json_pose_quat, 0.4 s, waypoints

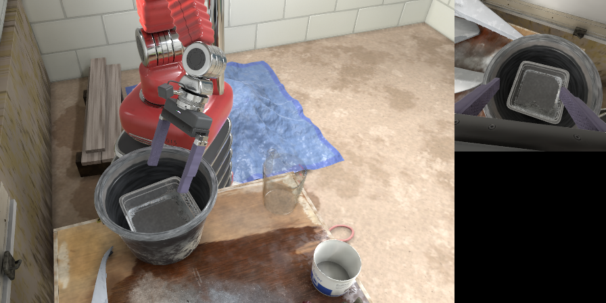R 442 245 231, 53 -14 -84, -49 -85 -17, 128. Camera 987 608 917, -67 -26 -69, -37 93 1
{"arm": {"position": [0.442, 0.245, 0.231], "rotation": [0.009, -0.919, 0.270, -0.287], "gripper": 0.128}}

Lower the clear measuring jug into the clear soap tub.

{"arm": {"position": [0.363, 0.325, 0.246], "rotation": [0.055, -0.926, 0.071, -0.368]}}
